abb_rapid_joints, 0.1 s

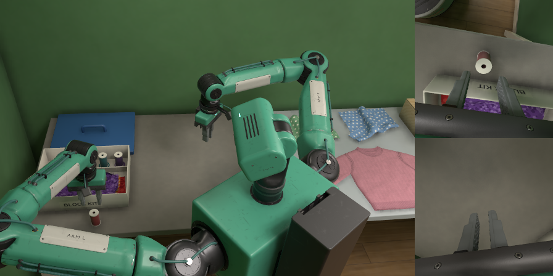R joints 116 46 -101 121 109 -88 54, 467 -173 203, 0 0 -100, -33 94 0, 15. L joints 118 52 -120 115 102 -76 22, 524 262 116, 0 0 -100, 57 82 0, 40. Torso joints 537. Base. Camera -329 564 1136, 55 -51 -66, -65 -76 5
T_ROB_R: MoveAbsJ [115.6,45.7,-100.7,120.8,108.9,-87.7,53.9], vmax, fine, tool0;
T_ROB_R: g_MoveTo 14.7;
T_ROB_L: MoveAbsJ [118.1,51.7,-120.5,114.7,102.2,-75.8,22.5], vmax, fine, tool0;
T_ROB_L: g_MoveTo 40.2;
Set_torso [537.0];
Set_base [0.0,0.0,0.0];

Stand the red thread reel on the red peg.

T_ROB_L: MoveAbsJ [117.4,51.8,-120.7,114.8,101.6,-75.3,22.6], vmax, fine, tool0;
